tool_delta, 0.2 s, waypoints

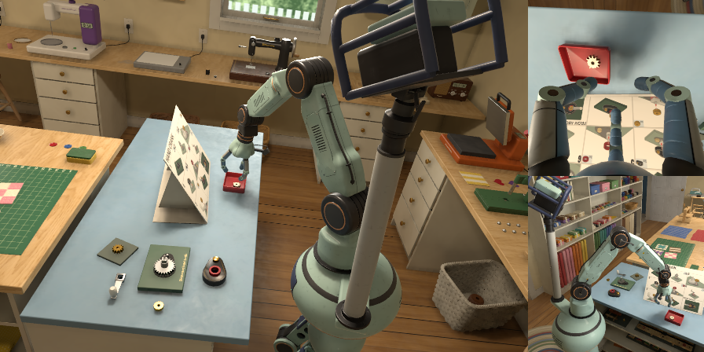R -2 837 1288, -12 99 8, -49 1 -87, 61, tips 0 -39 147, 33 19 146, -33 19 147. Base. Camera 958, 7 55 83, 99 -12 0

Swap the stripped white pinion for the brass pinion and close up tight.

R518552478501487497501t500500500i500500500m500500500 B500500500
